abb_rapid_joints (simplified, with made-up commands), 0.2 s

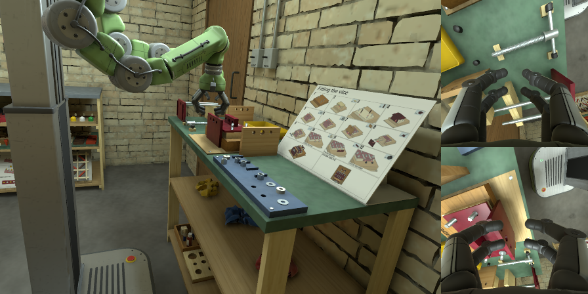R joints -17 -30 72 77 130 148 -23, 419 -51 981, 5 18 -98, -96 27 0, 32, tips 18 -24 130, 18 24 131, -18 23 130, -18 -24 130. L joints 14 8 65 38 57 -144 23, 559 315 997, 0 0 -100, -94 34 0, 24, tips 18 20 147, 18 -20 147, -18 -20 147, -18 20 146. Torso joints 772. Base. Camera 93 -975 1153, 37 88 -29, 93 -36 8
T_ROB_R: MoveAbsJ [-17.1,-30.0,72.2,76.6,129.7,148.1,-22.9], v10, fine, tool0;
T_ROB_R: g_MoveTo 31.8;
T_ROB_R: Set_thumb [17.9,-23.9,130.2];
T_ROB_R: Set_index [18.4,24.0,130.8];
T_ROB_R: Set_middle [-18.4,23.1,130.1];
T_ROB_R: Set_ring [-18.4,-23.7,130.4];
T_ROB_L: MoveAbsJ [13.9,7.8,64.8,38.1,57.0,-143.7,23.1], v10, fine, tool0;
T_ROB_L: g_MoveTo 23.5;
T_ROB_L: Set_thumb [18.5,20.0,146.7];
T_ROB_L: Set_index [18.4,-19.5,146.7];
T_ROB_L: Set_middle [-18.4,-19.8,146.6];
T_ROB_L: Set_ring [-18.4,19.6,146.4];
Set_torso [772.4];
Set_base [0.0,0.0,0.0];

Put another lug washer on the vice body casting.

T_ROB_R: MoveAbsJ [-13.4,-30.1,70.6,78.0,129.0,147.4,-19.6], v150, fine, tool0;
T_ROB_R: g_MoveTo 31.6;
T_ROB_R: Set_thumb [17.9,-23.8,130.2];
T_ROB_R: Set_index [18.4,23.8,130.0];
T_ROB_R: Set_middle [-18.4,23.3,130.0];
T_ROB_R: Set_ring [-18.4,-23.8,130.3];
T_ROB_L: MoveAbsJ [13.9,7.6,65.0,38.1,57.0,-143.9,23.2], v10, fine, tool0;
T_ROB_L: g_MoveTo 23.9;
T_ROB_L: Set_index [18.4,-19.9,146.8];
T_ROB_L: Set_middle [-18.4,-19.6,146.8];
T_ROB_L: Set_ring [-18.4,19.6,146.8];
